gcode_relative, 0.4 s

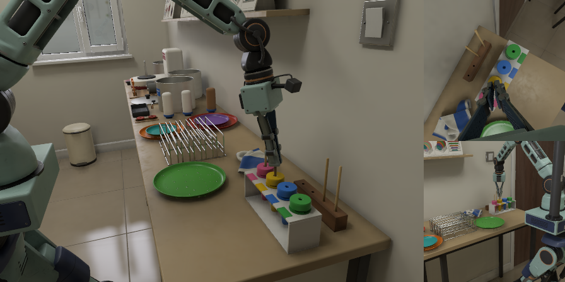R 610 -74 155, 15 -14 -98, -72 -70 -1, 5. Base. Camera 284 -669 466, 26 89 -37, 95 -30 -5

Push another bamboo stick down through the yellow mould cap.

G91 G1 X0.0 Y-0.1 Z-0.5 A0.0 B0.0 C0.0 S22.0
